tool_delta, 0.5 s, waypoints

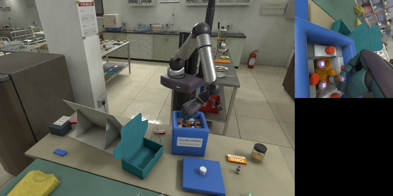R 217 615 869, -27 91 32, -78 -1 -62, 5, tips 16 32 124, 16 58 125, 6 45 62, -11 43 56, -22 42 51. Base. Camera 793, -1 47 88, 100 1 0

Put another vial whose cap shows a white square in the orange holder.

R508499517500500500495t501512496i502489496m500500500r500500500l500500500 B500500500
